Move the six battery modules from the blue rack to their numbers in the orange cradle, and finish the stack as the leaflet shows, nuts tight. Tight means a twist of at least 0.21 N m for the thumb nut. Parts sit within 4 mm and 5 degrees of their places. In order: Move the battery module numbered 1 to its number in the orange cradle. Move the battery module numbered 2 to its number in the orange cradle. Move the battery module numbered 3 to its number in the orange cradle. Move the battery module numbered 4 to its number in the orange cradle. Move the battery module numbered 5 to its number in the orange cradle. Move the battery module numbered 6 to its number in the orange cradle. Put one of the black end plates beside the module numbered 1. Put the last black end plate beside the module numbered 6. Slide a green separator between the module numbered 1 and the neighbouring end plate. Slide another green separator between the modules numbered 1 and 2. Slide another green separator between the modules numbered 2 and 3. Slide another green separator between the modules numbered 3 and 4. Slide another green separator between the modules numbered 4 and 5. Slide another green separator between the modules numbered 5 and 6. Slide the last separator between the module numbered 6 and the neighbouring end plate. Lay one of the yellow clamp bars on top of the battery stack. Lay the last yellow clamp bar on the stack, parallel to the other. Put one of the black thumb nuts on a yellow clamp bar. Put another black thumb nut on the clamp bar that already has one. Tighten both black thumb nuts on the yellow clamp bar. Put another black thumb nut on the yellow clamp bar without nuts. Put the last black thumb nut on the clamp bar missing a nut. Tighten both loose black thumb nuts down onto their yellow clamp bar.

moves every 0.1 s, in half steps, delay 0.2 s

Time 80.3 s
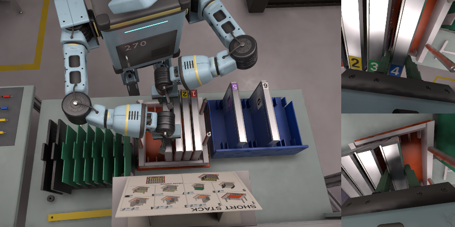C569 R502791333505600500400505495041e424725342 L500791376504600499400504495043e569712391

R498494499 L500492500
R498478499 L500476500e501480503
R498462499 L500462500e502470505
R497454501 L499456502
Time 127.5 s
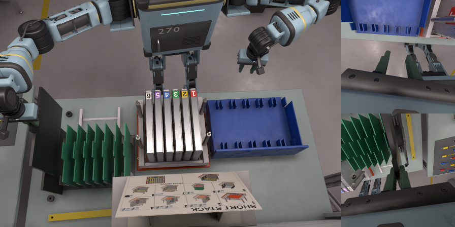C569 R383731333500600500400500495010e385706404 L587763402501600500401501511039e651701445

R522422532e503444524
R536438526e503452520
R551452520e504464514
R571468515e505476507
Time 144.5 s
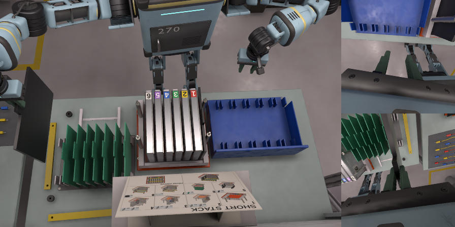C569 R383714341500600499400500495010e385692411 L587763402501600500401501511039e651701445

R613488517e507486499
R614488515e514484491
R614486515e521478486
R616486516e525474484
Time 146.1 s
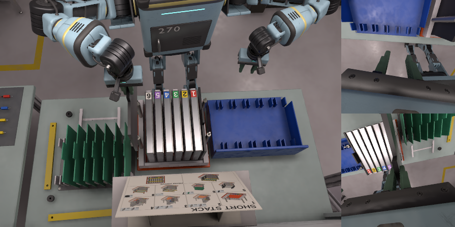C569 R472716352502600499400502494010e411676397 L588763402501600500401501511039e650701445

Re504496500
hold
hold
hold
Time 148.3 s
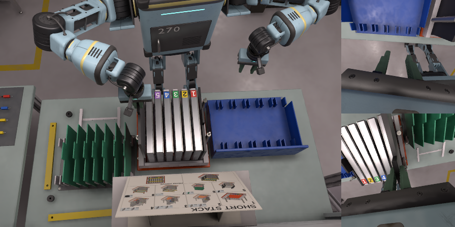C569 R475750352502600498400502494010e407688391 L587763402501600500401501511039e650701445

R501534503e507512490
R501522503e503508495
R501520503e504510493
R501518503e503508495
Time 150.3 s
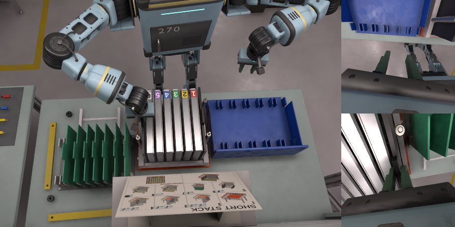C569 R476783353502600499400502494020e410700384 L588763402501600500401501511039e650701445

R497500501
R500478500
R500458500500500500506e497476510
R496448495e496472512
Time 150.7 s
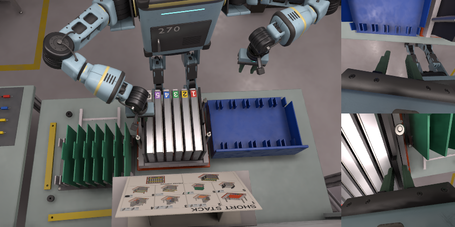C569 R475782353502600499400502494020e409700384 L588763402501600500401501511039e650701445

R491450486
R483466468
R473478452
R462492435
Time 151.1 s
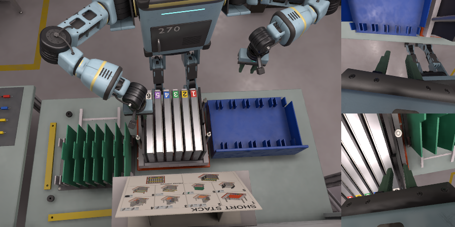C569 R473772349502600499400502494026e408696386 L588763402501600500401501511039e651701445

R456498420
R454500415e510512489
R454500419e515508488
R460500429
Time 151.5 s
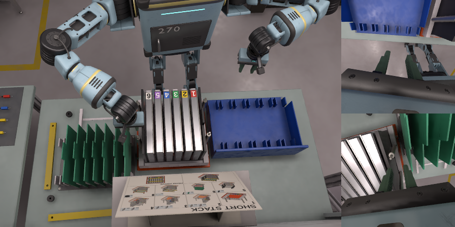C569 R464771333502600500400502494026e409699385 L588763402501600500401501511039e651701445

R470500446
R482508466
R490516481
R496512491
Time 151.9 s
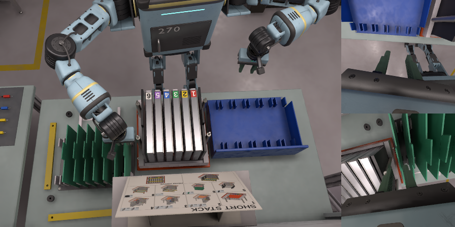C569 R457772321501600500400501494026e412702382 L588763402501600500401501511039e651701445

hold
hold
hold
R497514501
R497530501
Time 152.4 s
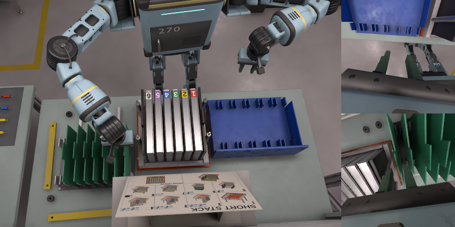C569 R457774320501600499400501494026e412703382 L588763402501600500401501511039e651701445

R498536499
R498530499
R500518500498500499500
hold
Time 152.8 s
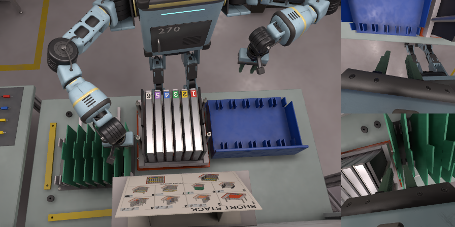C569 R456780320501600499400501494026e412706381 L588763402501600500401501511039e651701445

hold
R500498500500500500474
hold
hold
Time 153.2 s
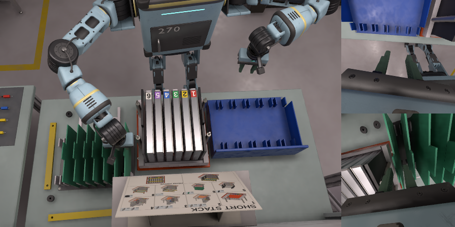C569 R456781320501600498400501494026e412706381 L588763402501600500401501511039e651701445

R500500500
R500498500
R500484504
R500466509e495478509
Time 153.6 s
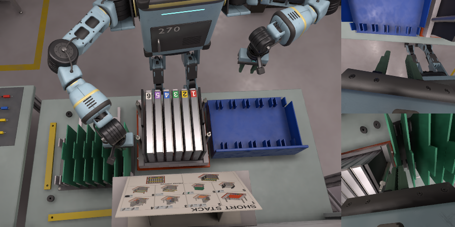C569 R456781320501600499400501494003e412706381 L588763402501600500401501511039e651701445

R499450511e492474511
R500440509e493470512
R499428511e493468514
R500406513e491460518
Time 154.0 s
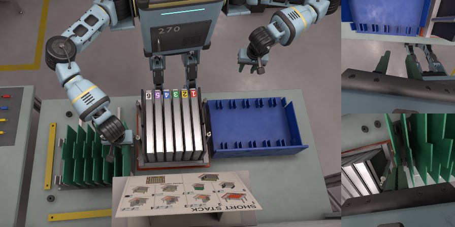C569 R456774322501600498400501494003e411701383 L588763402501600500401501511039e650701445

R499396520e489458521
R498398526e488458523
R498392533e488454527
R499398540e487460529
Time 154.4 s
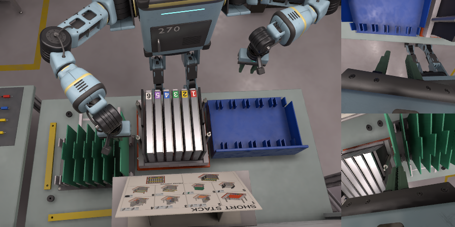C569 R456754326501600499400501495003e408692388 L588763402501600500401501511039e651701445

R498396542e488458532
R498402542
R498402542
R504402540
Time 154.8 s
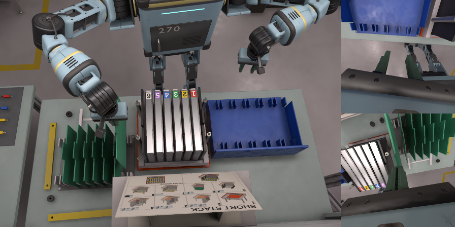C569 R455732334501600499400501495003e406684394 L588763402501600500401501511039e650701445

R516416538
R533436531e522464509
R558456524e537466499
R579474521e546472490
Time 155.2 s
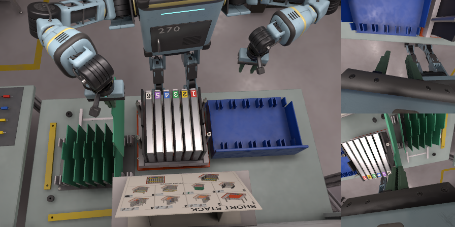C569 R457713343501600499400501494003e407677398 L587763402501600500401501511039e651701445

R596488519e557472487
R604498517
R607500516
R609500517
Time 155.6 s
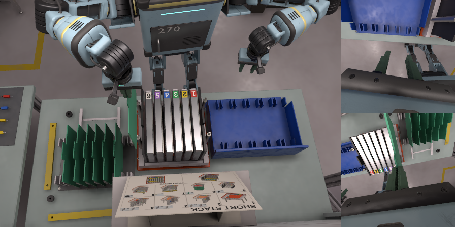C569 R475708347501600499400501494003e419671395 L588763402501600500401501511039e650701445

R610498515e584484483
R607500516e588484488
R607500516e591488491
R607498516e593492495
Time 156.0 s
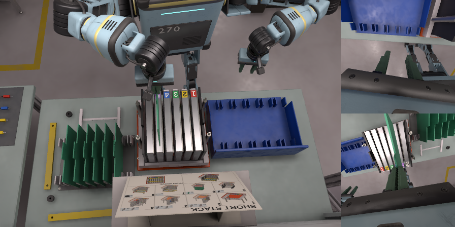C569 R499708350501600499400501494003e437668391 L588763402501600500401501511039e650701445

R605498515e594498498
R604502517e598504498
R594506515e586506504
R576514511
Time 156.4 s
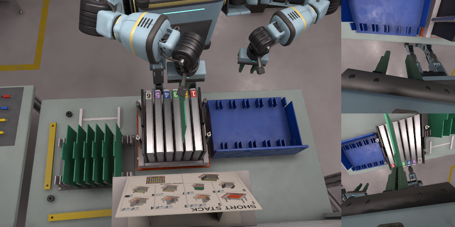C569 R522708354502600499400502494003e457668390 L588763402501600500401501511039e650701445

R553520507
R532526503
R513516500500500500500
hold
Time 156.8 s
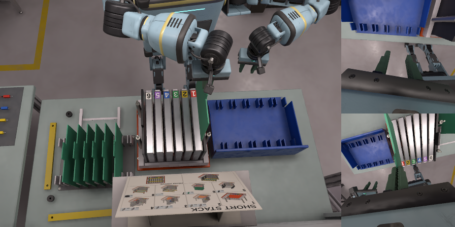C569 R537712356502600499400502494003e468670390 L588763402501600500401501511039e650701445

hold
hold
hold
hold
